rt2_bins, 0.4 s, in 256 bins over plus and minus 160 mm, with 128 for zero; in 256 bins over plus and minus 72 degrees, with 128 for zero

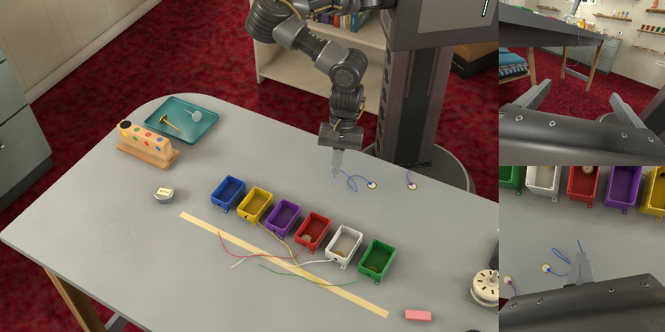R 501 -405 924, 30 -15 -94, -25 -96 8, 0. L 474 138 744, -14 -98 -13, -99 14 -3, 110. Camera 1514 -609 2062, -68 -2 -73, 7 99 -8

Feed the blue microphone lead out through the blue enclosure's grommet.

0 116 82 131 136 112 97 255 128 128 128 128 128 128 0
